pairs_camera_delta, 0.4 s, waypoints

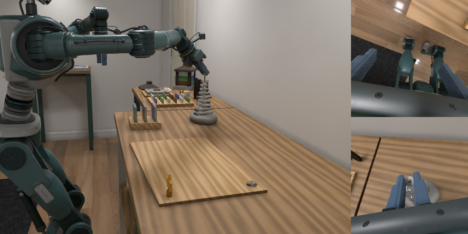R 127 -196 1422, 58 60 55, 55 21 -81, 15. L -339 -255 1503, -2 97 25, 40 24 -89, 110. Base. Camera 387, 2 -97 -25

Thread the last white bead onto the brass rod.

R: position x=-1 y=+22 z=+6 grip=-15 | L: position x=+0 y=+0 z=+0 | base forward=+0 left=+0 turn_left=+0.0
